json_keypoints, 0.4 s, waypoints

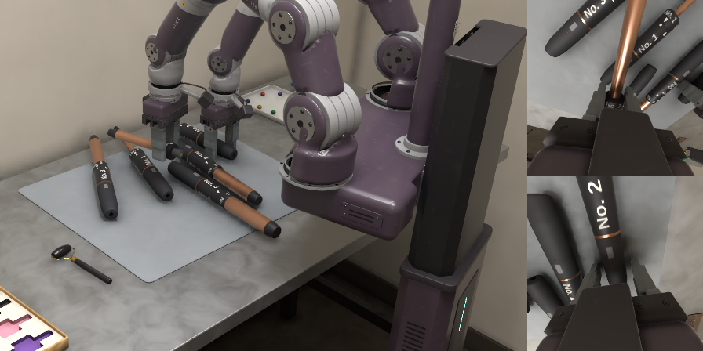R 443 -132 869, -1 0 -100, -21 -98 0, 56. L 446 90 958, -2 0 -100, 2 -100 0, 34. Base. Camera -467 1422 1814, 40 -78 -49, -87 -49 7
{"right": {"points": [443.4, -131.8, 988.6, 450.8, -95.0, 868.5, 434.6, -169.1, 868.7]}, "left": {"points": [447.7, 89.4, 1078.0, 446.2, 63.0, 957.9, 445.2, 116.5, 958.1]}, "base": [0.0, 0.0, 0.000]}

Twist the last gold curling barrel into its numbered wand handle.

{"right": {"points": [442.9, -131.8, 988.7, 447.2, -110.7, 868.7, 437.9, -153.5, 868.8]}, "left": {"points": [447.2, 89.1, 1078.6, 445.7, 67.6, 958.5, 444.9, 111.5, 958.7]}, "base": [0.1, 0.2, 0.000]}
